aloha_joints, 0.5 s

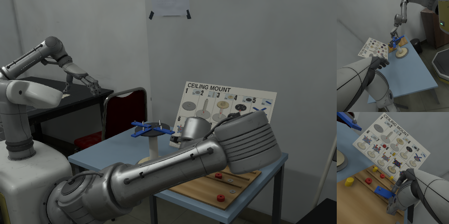R joints 116 83 -120 139 42 -49 90, 586 -225 71, 18 0 -98, 97 19 18, 6, tips 17 35 123, 19 67 124, 7 48 68, -11 46 60. L joints 81 99 -47 95 136 -91 -39, 509 447 236, 0 0 -100, -36 93 0, 104, tips 6 35 118, 25 -136 118, 7 -137 118, -12 -138 114. Torso joints 475. Base. Camera -252 -830 611, 68 66 -31, 68 -73 -5
[1.411, 1.725, -0.825, 1.653, 2.381, -1.580, -0.687, 1.00, 0.006, 0.035, 0.118, 0.025, -0.136, 0.118, 0.007, -0.137, 0.118, -0.012, -0.138, 0.114, 2.019, 1.443, -2.088, 2.420, 0.740, -0.863, 1.577, 0.06, 0.017, 0.035, 0.123, 0.019, 0.067, 0.124, 0.007, 0.048, 0.068, -0.011, 0.046, 0.060, 0.475, 0.000, 0.000, 0.000]

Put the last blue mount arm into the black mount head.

[1.411, 1.725, -0.825, 1.653, 2.382, -1.580, -0.687, 1.00, 0.006, 0.035, 0.117, 0.024, -0.136, 0.118, 0.007, -0.137, 0.118, -0.012, -0.138, 0.114, 2.321, 0.992, -1.916, 2.165, 1.558, -1.374, 2.145, 0.00, 0.018, 0.051, 0.117, 0.021, 0.052, 0.116, 0.007, 0.048, 0.068, -0.011, 0.046, 0.061, 0.474, 0.000, 0.000, -0.001]
